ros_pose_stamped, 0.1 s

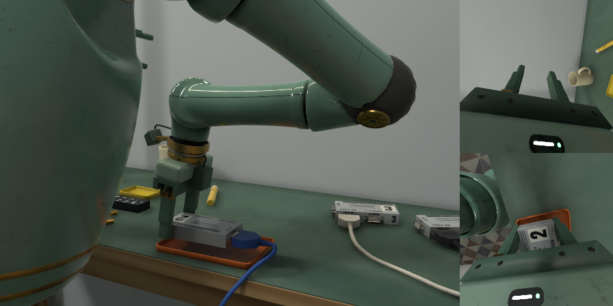R 327 -115 38, 2 17 -98, 99 -10 0, 64. L 488 34 334, 88 -44 -18, -8 23 -97, 47. Camera -357 -458 311, 92 33 -19, 34 -94 0
right_pose: {position: {x: 0.3267, y: -0.1155, z: 0.0375}, orientation: {x: -0.740, y: -0.667, z: -0.065, w: 0.059}}
right_gripper: {position: 0.0644}
left_pose: {position: {x: 0.4885, y: 0.0343, z: 0.3342}, orientation: {x: -0.348, y: 0.684, z: -0.515, w: 0.382}}
left_gripper: {position: 0.0472}

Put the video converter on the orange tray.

right_pose: {position: {x: 0.3300, y: -0.1160, z: 0.0356}, orientation: {x: -0.739, y: -0.669, z: -0.061, w: 0.057}}
right_gripper: {position: 0.0542}
left_pose: {position: {x: 0.4884, y: 0.0343, z: 0.3342}, orientation: {x: -0.347, y: 0.684, z: -0.515, w: 0.382}}
